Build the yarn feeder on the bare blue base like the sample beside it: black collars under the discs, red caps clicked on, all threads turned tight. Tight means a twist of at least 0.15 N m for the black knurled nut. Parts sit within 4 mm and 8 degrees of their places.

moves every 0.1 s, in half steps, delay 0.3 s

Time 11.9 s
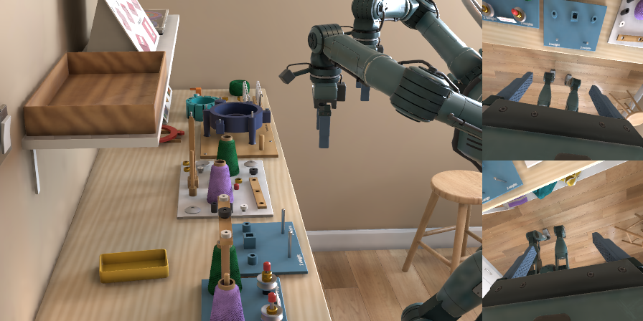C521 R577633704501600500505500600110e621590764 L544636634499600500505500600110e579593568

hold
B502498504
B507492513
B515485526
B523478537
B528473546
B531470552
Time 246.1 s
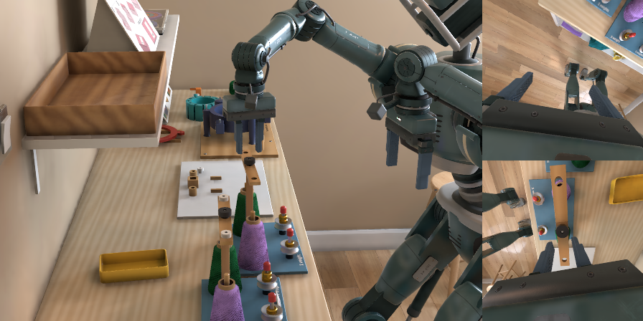C521 R504650643500600500404500473035e539586710 L578636578499600500472500596110e633608534

R500530500
R500522500
hold
hold
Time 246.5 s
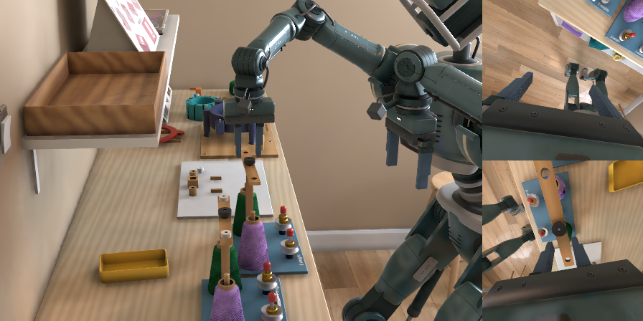C521 R504653645500600500401500489035e538586711 L578636578499600500472500596110e633608534

R500500500500498500466
hold
hold
hold
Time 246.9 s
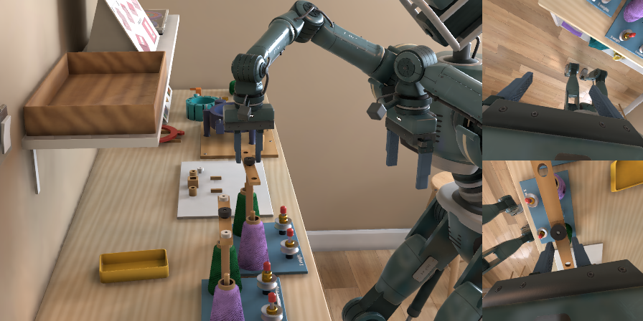C521 R504657645500600500401500489035e538587711 L578636578499600500472500596110e633608534

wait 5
R500502500
hold
hold
R502502501500506500500
R503502499500512500500
R504502500500514500500
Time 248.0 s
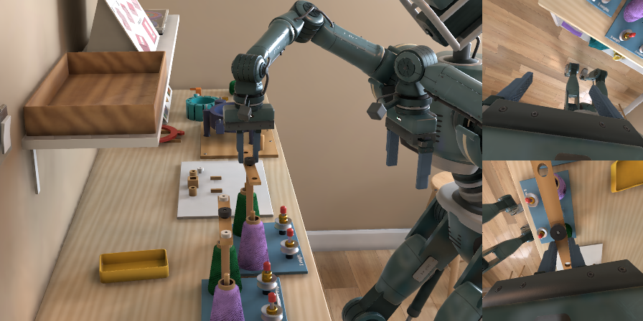C521 R504657645500600500401500488023e538587711 L578636578499600500472500596110e633608534

R504502500500516500500
R504502500498518499500
R504502500498516499500
R503502499500512500500
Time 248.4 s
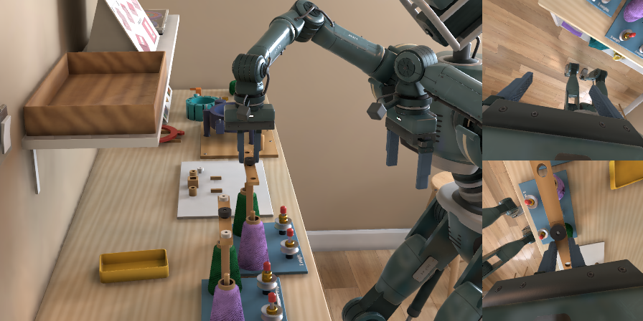C521 R504657645499600500400499494023e538587711 L578636578499600500472500596110e633608534

R502502501501506498500
R500502500501496498500
R497502501500490500500
R496502500500486500500
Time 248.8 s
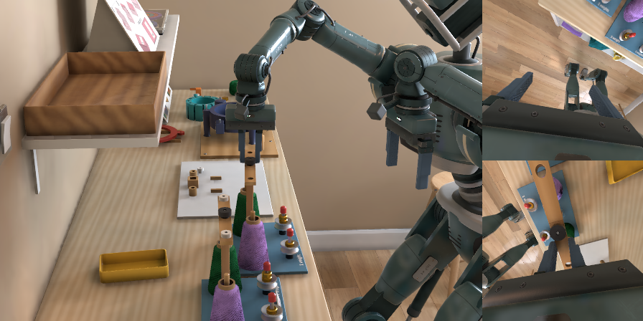C521 R505657645499600500400499503023e538586712 L578636578499600500472500596110e633608534

R496502500500484500500
hold
hold
hold
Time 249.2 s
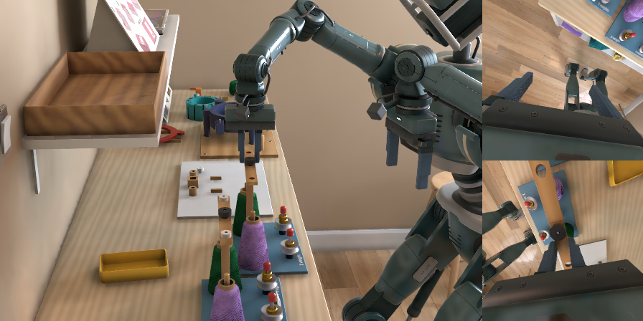C521 R504657646499600500400499498023e538587712 L578636578499600500472500596110e633608534

R500500500500500500511
hold
hold
R498500499
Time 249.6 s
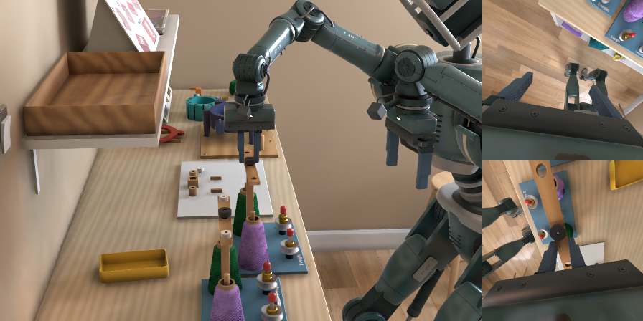C521 R504657645500600500400500493023e538587712 L578636578499600500472500596110e633608534

R498488499
R500468500
R499456513500498500500
R499458536500494500500
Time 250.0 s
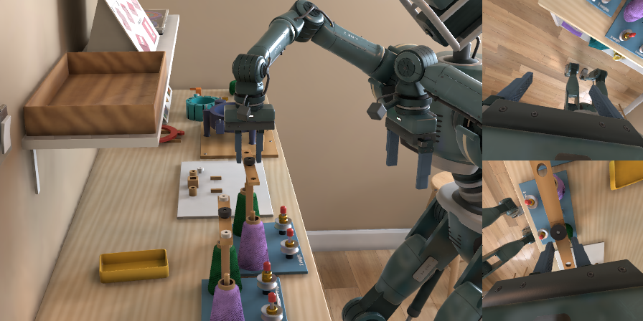C521 R504657645500600500400500493034e538587712 L578636578499600500472500596110e633608534

R497472563500490500497
R496494587500486500500
R494516597500484500500
R493538595501484498500
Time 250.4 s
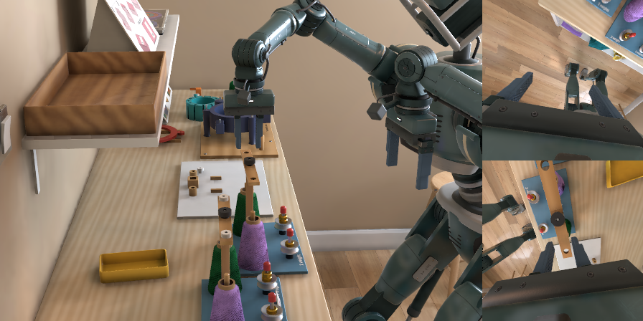C521 R504648650499600500401499490034e539584715 L578636578499600500472500596110e633608534

R494556586501484498500
R494570577501484498500
R494580565500482500500e493546558
R496588553500482500500e488554546
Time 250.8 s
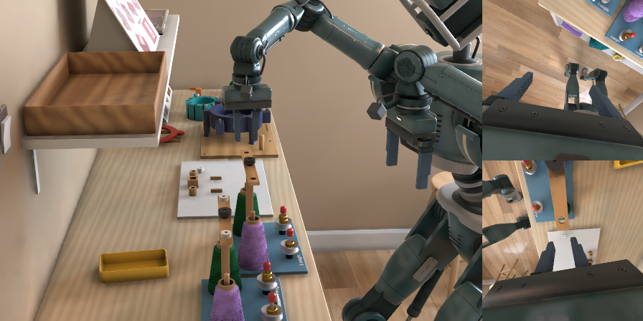C521 R503653670500600500402500478031e540585733 L578636578499600500472500596110e633608534

R497594539502484501500e487554532
R497600526502484501500e482562520
R498600517500484500500e483560511
R499594511500486500500
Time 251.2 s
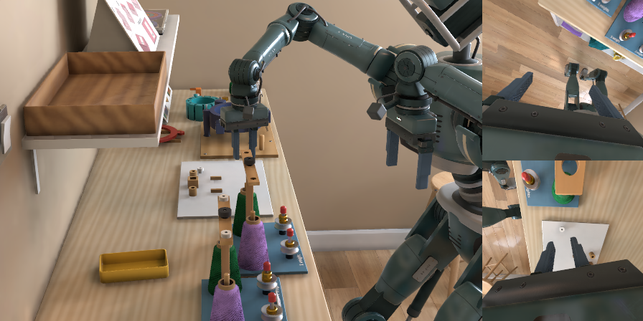C521 R502671683500600500406500466031e539594745 L578636578499600500472500596110e633608534

R499578506500490500500
R499558502500494500500
R497534501e495526502
R500516500e497522505
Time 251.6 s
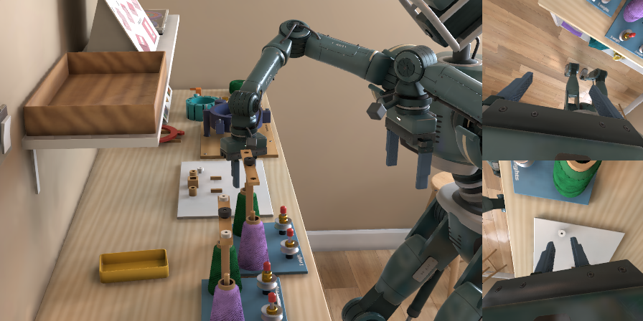C521 R501692687500600500410500456031e535606748 L578636578499600500472500596110e633609534

Re499516506
R501502498
hold
hold
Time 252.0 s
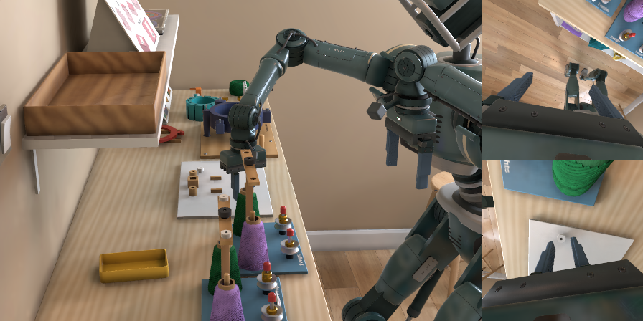C521 R501698687500600500411500454031e534612748 L578636578499600500472500596110e633609534

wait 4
R501514503
R502528505
R502534505
R499526502
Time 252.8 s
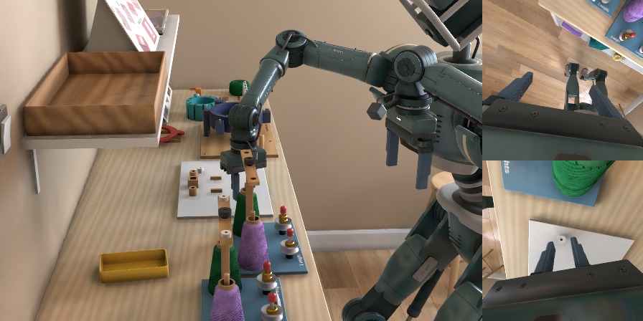C521 R501698687500600500411500454031e534613748 L578636578499600500472500596110e633608534

R500516500
hold
hold
R500498500500500500479
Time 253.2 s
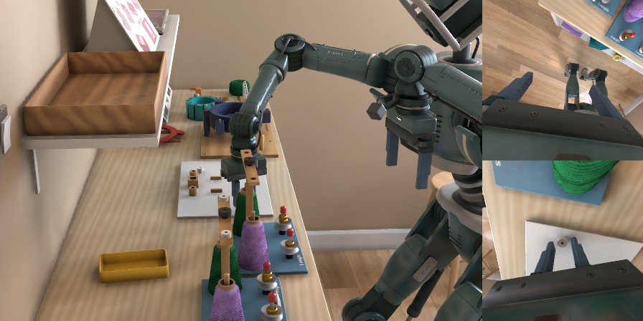C521 R502704688500600500411500454031e533616748 L578636578499600500472500596110e633608534

hold
hold
hold
hold
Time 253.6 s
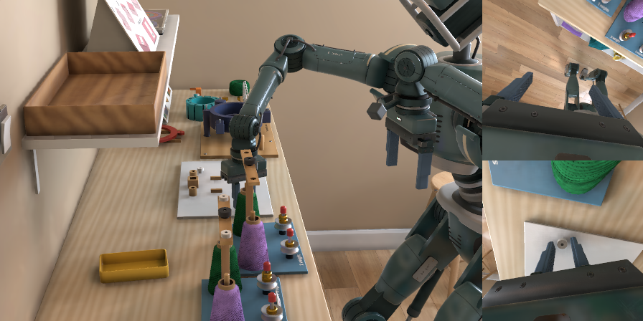C521 R502705688500600500411500454026e533616747 L578636578499600500472500596110e633608534

hold
R501476498
R501448498
R500418496500498500500
R501400494500496500500
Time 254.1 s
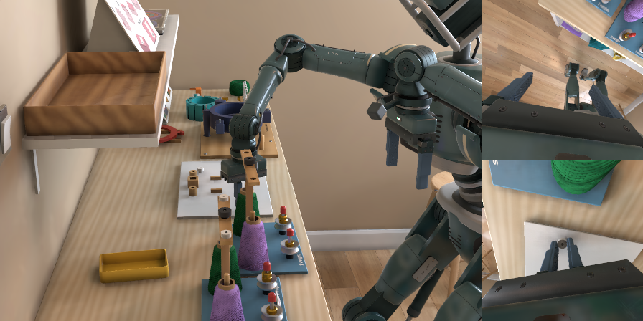C521 R502705688500600500411500454018e533616747 L578636578499600500472500596110e633608534

R501392489e514450503
R502390483500496500500e514448496
R503390474
R503394465500496500500
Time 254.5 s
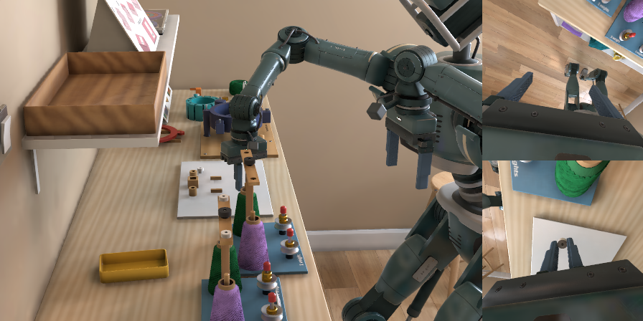C521 R502689687500600500412500453018e535609750 L578636578499600500472500596110e633608534

R505402455501496498500
R506406444501496498500
R506420428500496500500
R506434414500496500500
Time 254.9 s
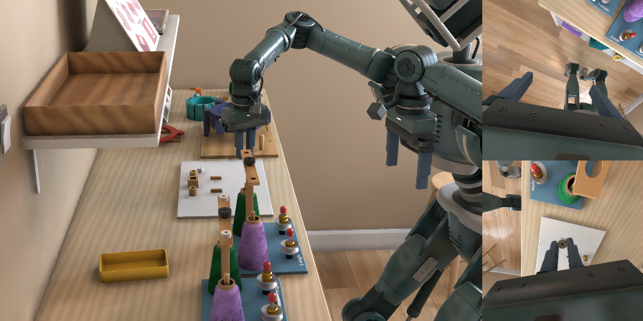C521 R502666682499600500413499451018e538599748 L578636578499600500472500596110e633608534

R508454404500496500500
R508472395
R507488392500496500500
R508496390
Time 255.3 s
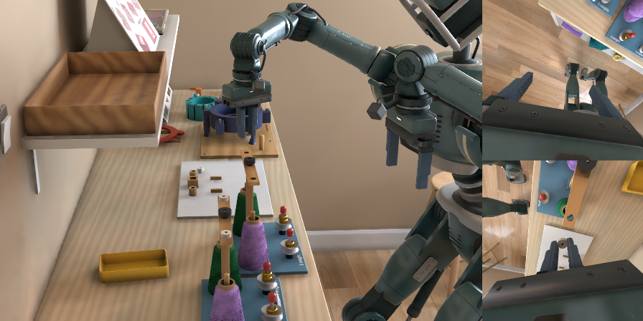C521 R503648667500600500414500448018e537592734 L578636578499600500472500596110e633608534

R507500388499496502500
R506502389499496502500
R508508395499496502500
R507514405
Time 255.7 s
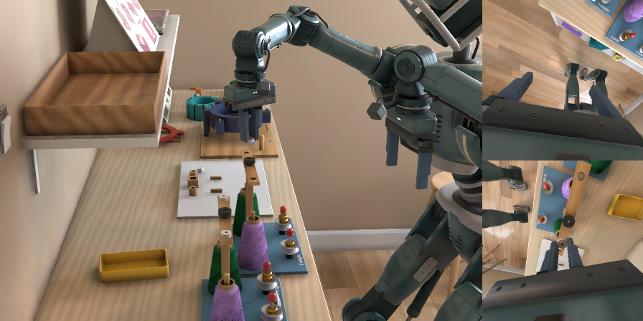C521 R505644644501600501416501446018e536591712 L578636578499600500472500596110e633608534

R504524436
R500528468
R497522489
R499510497
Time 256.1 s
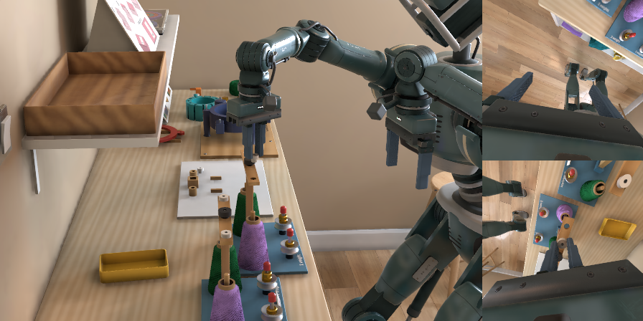C521 R507646621500600501417500444018e540596688 L578636578499600500472500596110e633608534

R500504500500498500500
hold
hold
hold
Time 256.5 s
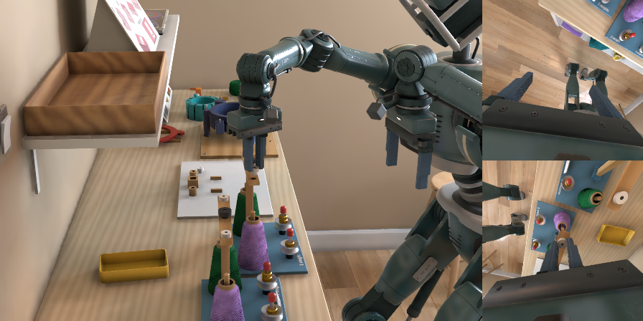C521 R507650617499600500417500444018e541599684 L578636578499600500472500596110e633608534

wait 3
R498502504
R496504507
R496508507
R498508504
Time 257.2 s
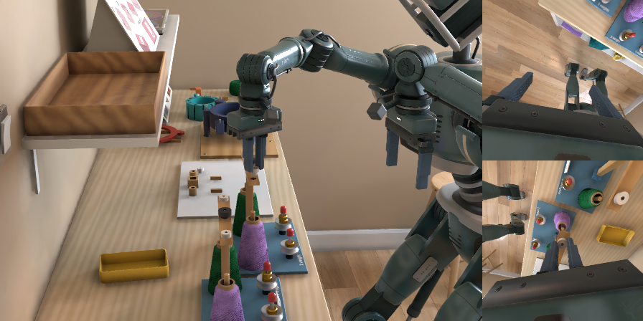C521 R507650617500600500418500443018e541599684 L578636578499600500472500596110e633608534

R499508502
R499508502
R500512500
R500514500
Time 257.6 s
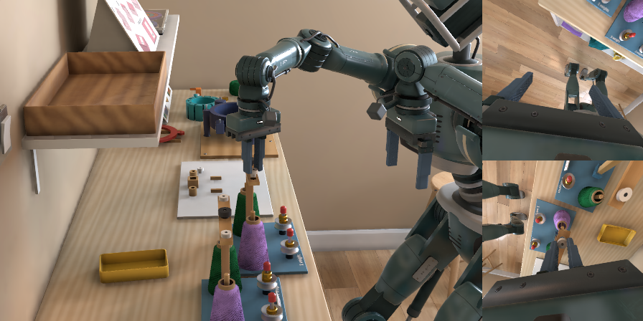C521 R506651618500600500418500443018e540600685 L578636578499600500472500596110e633608534

R500510500
hold
hold
hold
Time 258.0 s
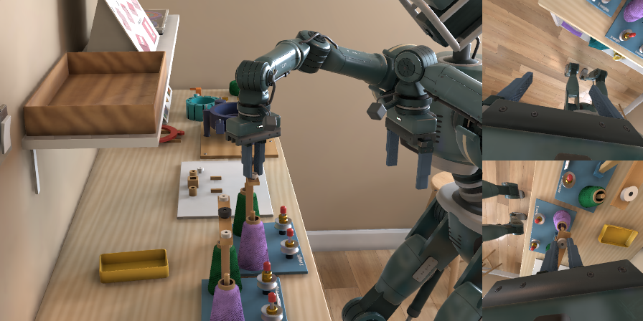C521 R506654618500600500418500443018e540601685 L578636578499600500472500596110e633608534

R500502500
R500504500500500500512
hold
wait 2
R500496500
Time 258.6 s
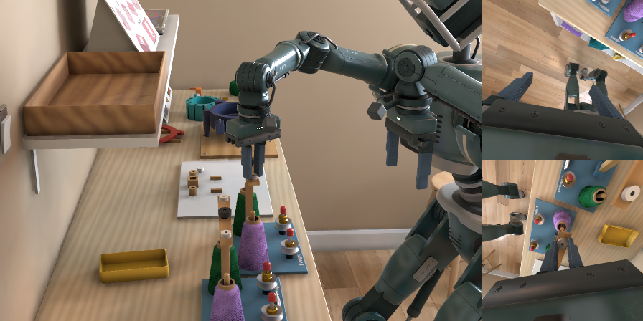C521 R506655618500600500418500443023e539601686 L578636578499600500472500596110e633608534

R499478506
R498460517
R487458548
R478470581500500500503e482466579
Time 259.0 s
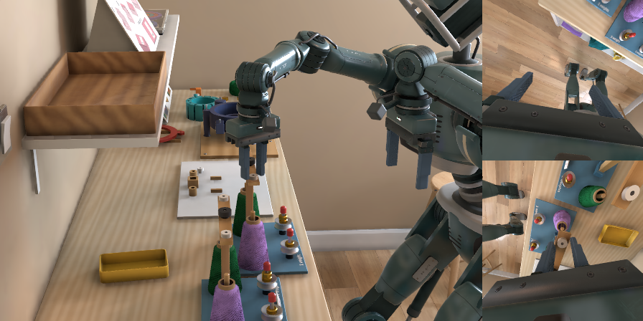C521 R506654618500600500418500443030e539601686 L578636578499600500472500596110e633608534

R471486603e478472598
R472500605e482484600
R472510605
R472514605501498498500
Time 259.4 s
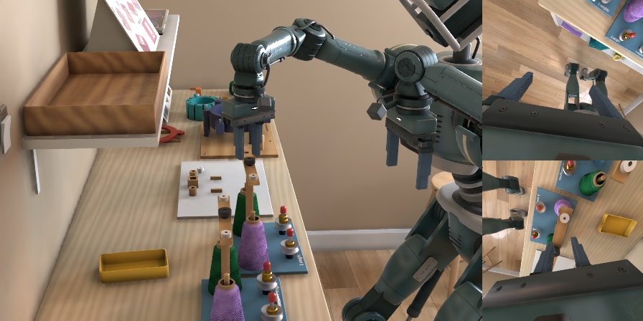C521 R503647631499600500418499443033e538595695 L578636578499600500472500596110e633608534

R472518605
R471522603500498500500
R473524604
R473524604
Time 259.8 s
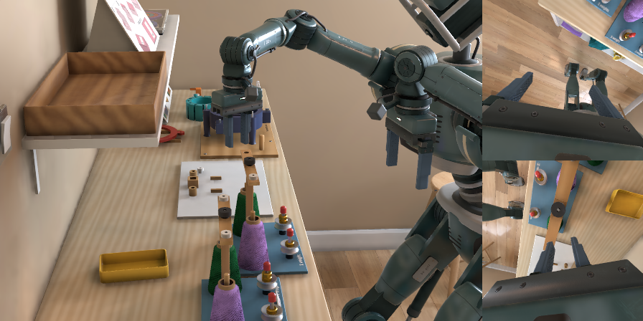C521 R496649653500600500418500443033e534593717 L578636578499600500472500596110e633609534

R473526602
R471528603
R471530603500498500500
R472530601e516518559
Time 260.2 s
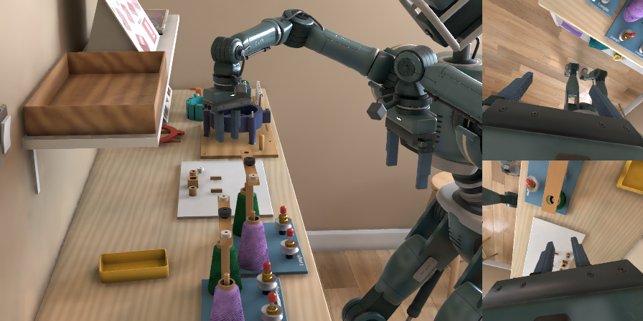C521 R490654676500600500419499442033e535596735 L578636578499600500472500596110e633609534

R473530602e518514554
R473528602
R473530602
R472534601
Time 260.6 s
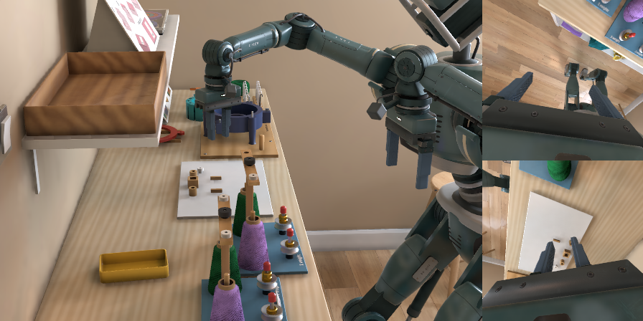C521 R484660698500600499419499441033e538601750 L578636578499600500472500596110e633608534

R473538599503498499500
R473540599
R474544597500498500500
R474548593
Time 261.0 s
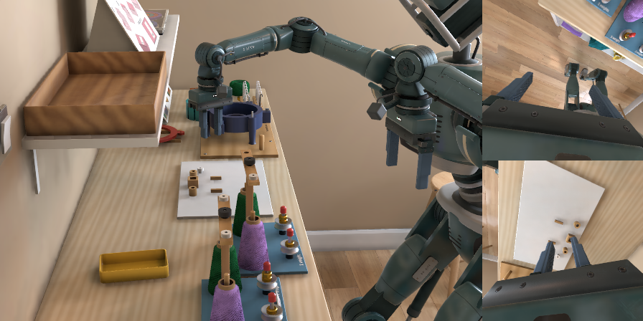C521 R478667720500600500419500441033e541606760 L578636578499600500472500596110e633609534

R477558588
R478568581
R482576566
R486578547
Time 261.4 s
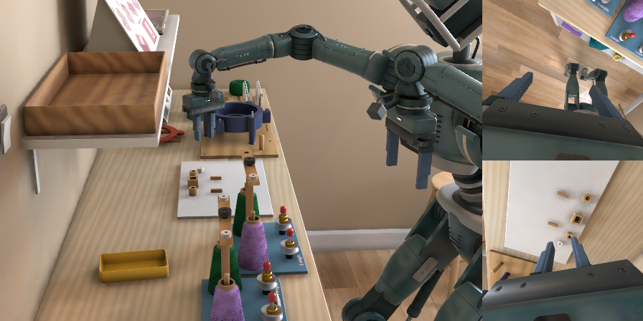C521 R473677740500600500420500440033e543612765 L578636578499600500472500596110e633609534

R491566525
R497548510
R499526502
R500510500
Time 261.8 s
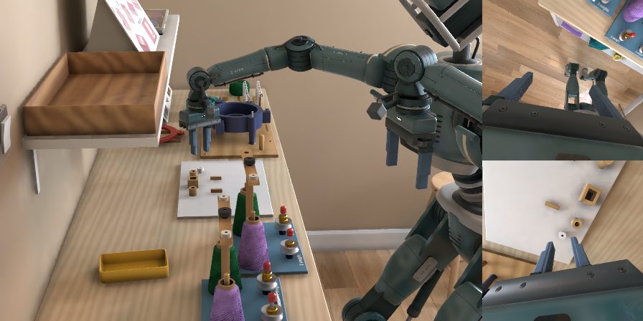C521 R469693753500600500420500440033e542620765 L578636578499600500472500596110e633609534

R498502499
R500502500500498500500
hold
hold
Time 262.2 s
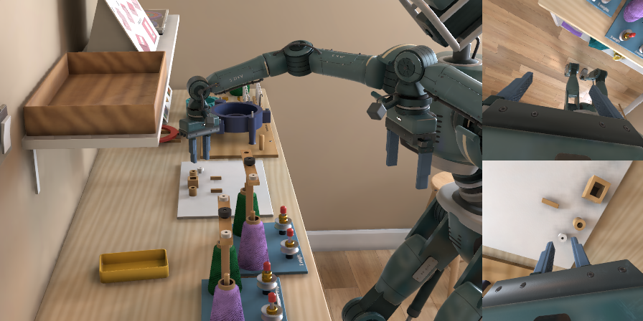C521 R469698754500600500420500440033e541623764 L578636578499600500472500596110e633609534

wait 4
R498514499
R499528497
R499532497e496508491
R500524500e497506494
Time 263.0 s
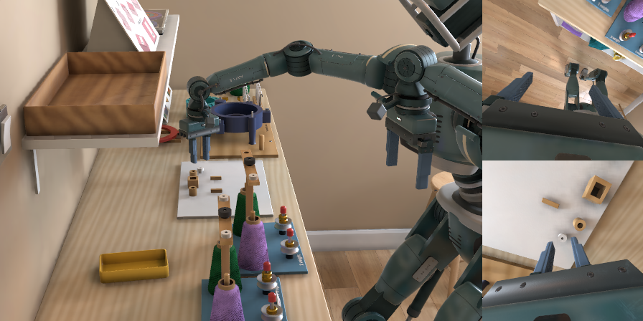C521 R469699754500600500421500439033e541623764 L578636578499600500472500596110e633608534

R500514500e499504497
R500506500e500504500
Re500500500
R500500500500500500477
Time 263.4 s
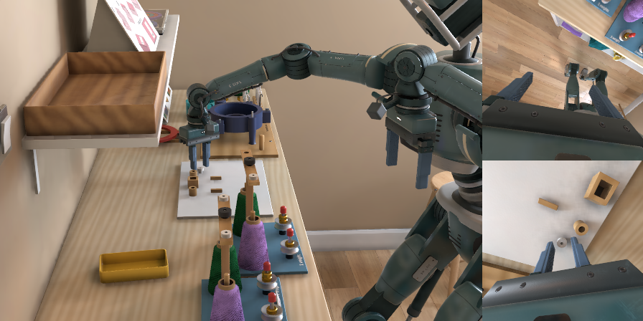C521 R469704753500600500420500439033e540625762 L578636578499600500472500596110e633608534

hold
hold
hold
hold
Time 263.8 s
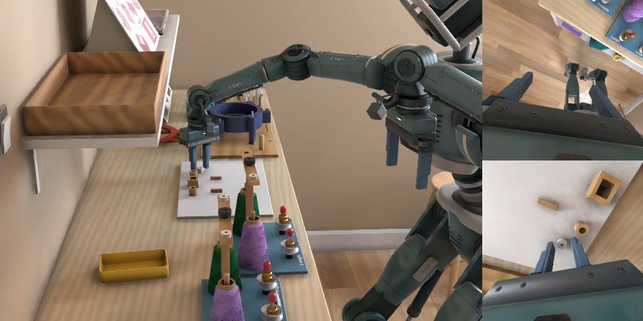C521 R469705753500600500420500439028e540626762 L578636578499600500472500596110e633608534

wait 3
R503478495
R506456485
R515444460
R523442433500498500500
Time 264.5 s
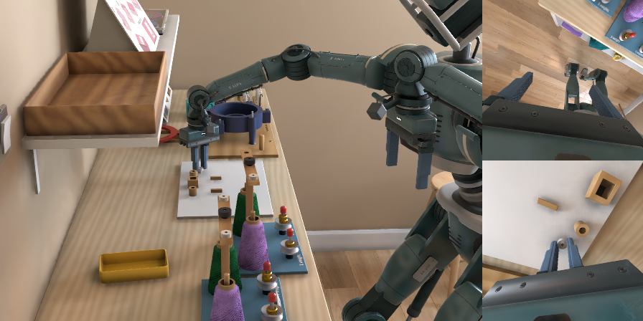C521 R469705753500600500420500439018e540626762 L578636578499600500472500596110e633608534

R529444418500496500500
R532446413501496498500e502466496
R531450410e500468491
R530450412500496500500e498468487
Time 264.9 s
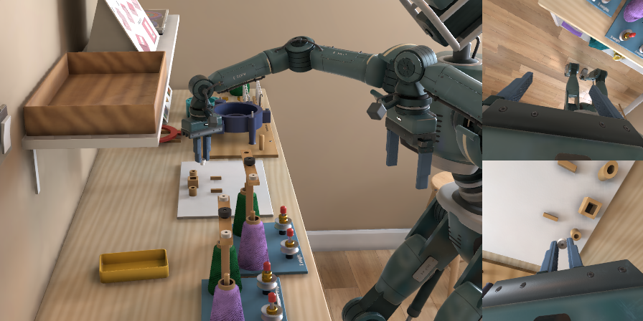C521 R471696747499600500421499439018e542620765 L578636578499600500472500596110e633608534

R530450412
R530450412498496499500
R531450410
R533450411500496500500
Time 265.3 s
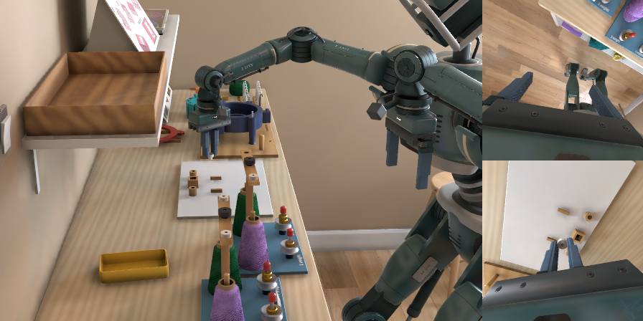C521 R479683726499600500423500437018e542613764 L578636578499600500472500596110e633608534

R533450411500496500500
R531450410500496500500e486466456
R530452412e486468451
R530450412500496500500e488468448
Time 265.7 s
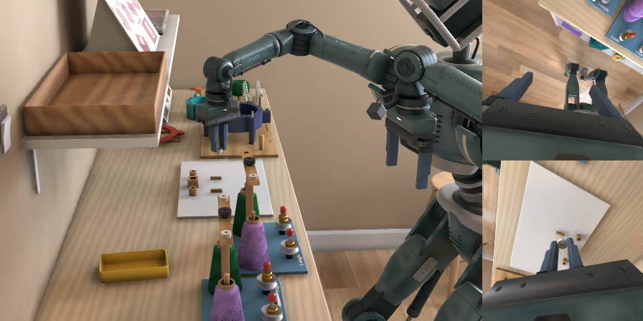C521 R486672707499600500424500435018e540607758 L578636578499600500472500596110e633608534

R531450410498496499500e488470443
R531450410498496499500e490470440
R531450410500496500500
R532452413500496500500
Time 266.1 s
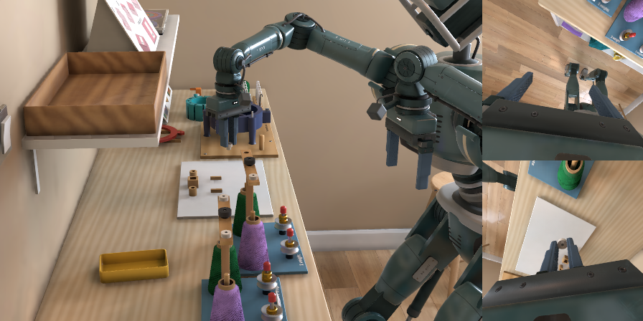C521 R492662688499600501426500433018e537600748 L578636578499600500472500596110e633609534

R530460416
R527472426498498499500
R517494448
R508514473
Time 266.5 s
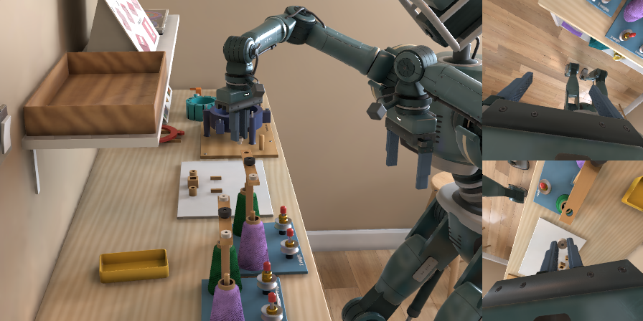C521 R499651669499600500428500431018e536594735 L578636578499600500472500596110e633609534

R503518490
R501510498
hold
R499502502
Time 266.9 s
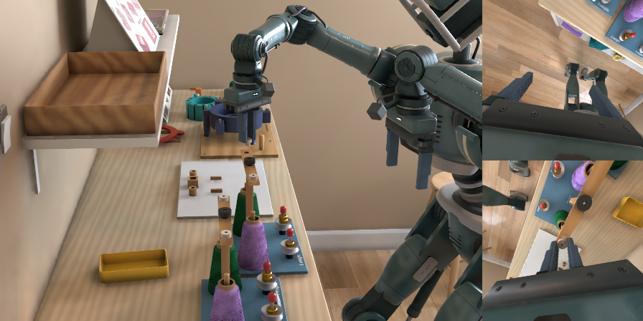C521 R503649657500600500428500430018e535592726 L578636578499600500472500596110e633609534

hold
hold
hold
hold
